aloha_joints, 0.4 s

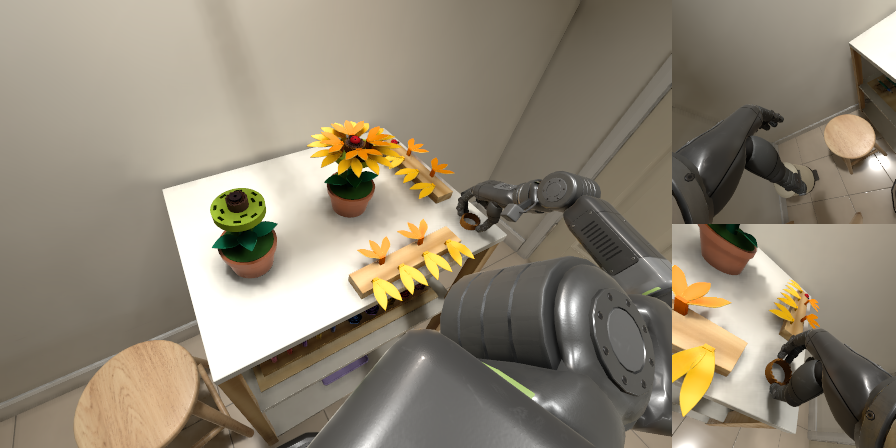R joints 125 142 -115 98 83 -50 -27, 169 -668 826, 11 -4 -99, 94 -31 12, 40, tips 15 19 124, 24 73 125, 7 74 125, -10 40 63, -21 39 57. L joints 97 69 -65 125 81 -86 46, 414 259 1097, 0 -1 -100, -99 17 0, 96, tips 15 12 123, 21 -106 124, 4 -106 125, -13 -107 122, -28 -104 102. Torso joints 276. Base. Head -47 46. Camera 70 -60 1364, 44 -50 -74, -73 -69 4
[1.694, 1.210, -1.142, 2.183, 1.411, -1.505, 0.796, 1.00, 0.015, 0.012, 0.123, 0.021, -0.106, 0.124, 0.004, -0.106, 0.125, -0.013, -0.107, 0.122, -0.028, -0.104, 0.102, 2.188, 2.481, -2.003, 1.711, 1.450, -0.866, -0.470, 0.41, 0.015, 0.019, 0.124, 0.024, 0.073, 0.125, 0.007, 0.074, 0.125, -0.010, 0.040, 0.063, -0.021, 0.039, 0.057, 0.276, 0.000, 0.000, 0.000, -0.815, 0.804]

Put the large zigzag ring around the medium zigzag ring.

[1.694, 1.210, -1.142, 2.182, 1.412, -1.506, 0.796, 1.00, 0.015, 0.012, 0.123, 0.021, -0.106, 0.124, 0.004, -0.106, 0.125, -0.013, -0.107, 0.122, -0.028, -0.104, 0.102, 2.032, 2.434, -1.837, 1.830, 1.495, -0.918, -0.320, 0.26, 0.015, 0.022, 0.124, 0.024, 0.072, 0.125, 0.007, 0.072, 0.125, -0.010, 0.040, 0.063, -0.021, 0.039, 0.057, 0.275, 0.000, 0.000, 0.000, -0.814, 0.804]
